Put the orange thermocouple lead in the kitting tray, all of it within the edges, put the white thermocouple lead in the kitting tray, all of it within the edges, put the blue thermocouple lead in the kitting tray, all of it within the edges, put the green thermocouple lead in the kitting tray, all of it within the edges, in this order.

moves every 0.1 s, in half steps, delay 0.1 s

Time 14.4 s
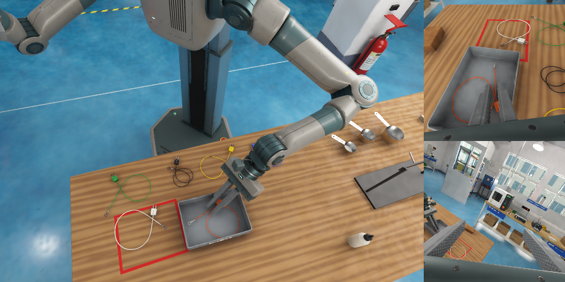C558 R385578351557513419425468442128e343645444 L512691306446574460440500580014e618633381

L500482503
L500454503
L493426500500494500500e503466480
L478412497500484500500e489482468
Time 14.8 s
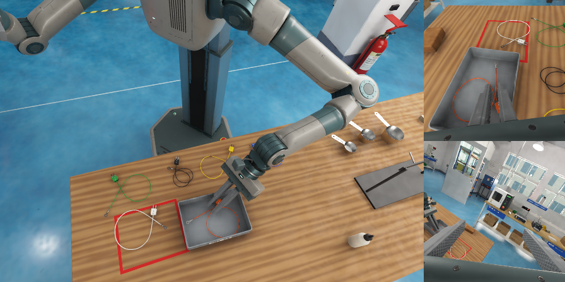C558 R385578351557513419425468442128e343645444 L512689306446574460440499580014e619631381

L462418496500472500505e468514457
L451438492499464498500e447550450
L446460488497458500500e425584446
L440476487497456500500
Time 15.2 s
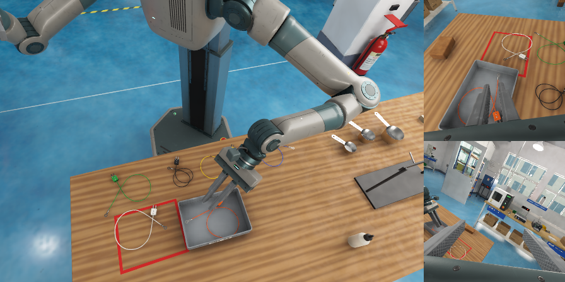C558 R385578351557513419425468442128e343645444 L508677305451574454431499572019e616631375

L438484487498454501500
L435490486498452501500
L433494488498452501500
L433498488498452501500
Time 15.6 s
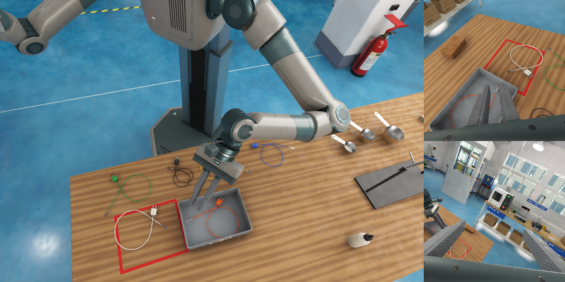C558 R385578351557513419425468442128e343645444 L500674302463574444417500556019e599649367

L433498488497452500500
L434500489497452500500e346554445
L433500490499452498500e366514431
L436502491500452500500e391462412
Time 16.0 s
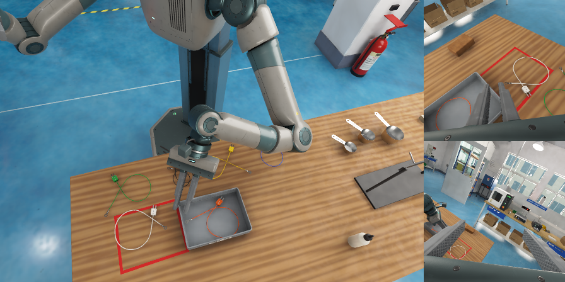C558 R385578351557513419425468442128e343645444 L488674300481574435404500528019e574664359

L440504490500454500500e402436406
L444506489497454500500e405432414
L448510491499456498500e400440427
L448516491500458500500e402434433
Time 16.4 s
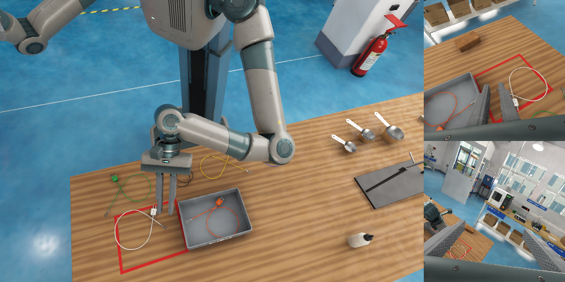C558 R385578351557513419425468442128e343645444 L477675298498573432400500502019e557657345

L452522493500460500500e410414430
L458534494500460500500e417416440
L469546496500462500500e424432455
L482556499500470500500e441460474
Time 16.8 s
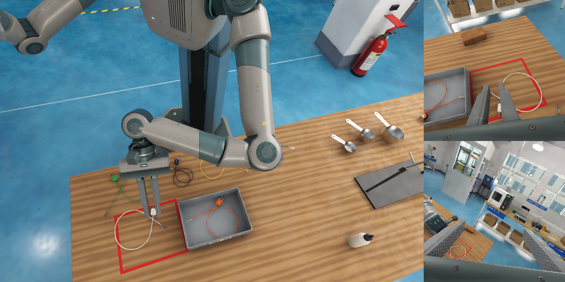C558 R385578351557513419425469442128e343645444 L469679296515572433402501479019e542645334

L493556500500478500500e462478486
L498540501e481490494
hold
L501506502501498502500
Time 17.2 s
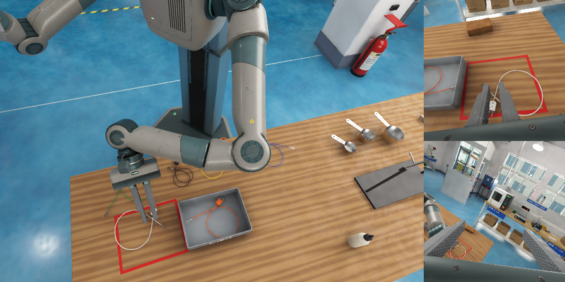C558 R385578351557513419425469442128e343645444 L466688296525572435406501465019e534640330

hold
hold
L501500502
L502510503
L505520504498502501500e504498499
